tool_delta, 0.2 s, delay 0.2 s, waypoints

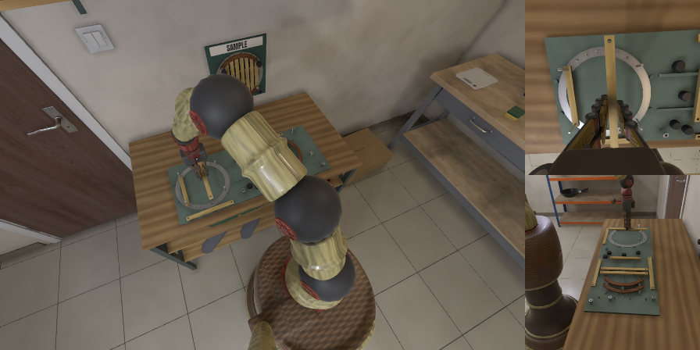R -268 840 503, 0 100 1, 92 0 38, 17. Camera 938, 0 86 51, 100 0 0

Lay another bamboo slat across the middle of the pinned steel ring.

R500463544501500500493
